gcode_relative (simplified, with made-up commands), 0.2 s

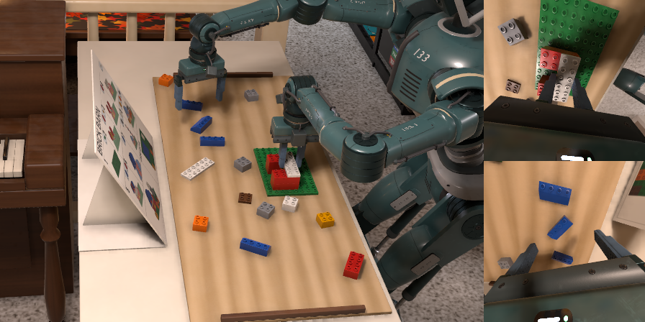R 627 -86 94, 1 1 -100, 87 49 1, 110. L 397 125 65, 0 0 -100, -99 -14 0, 31. Base. Camera 653 1668 1189, -7 -80 -59, -100 2 9

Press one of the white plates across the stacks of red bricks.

T2 G91 G1 X0.0 Y0.0 Z3.2 A0.1 B-0.1 C0.0 S0.0
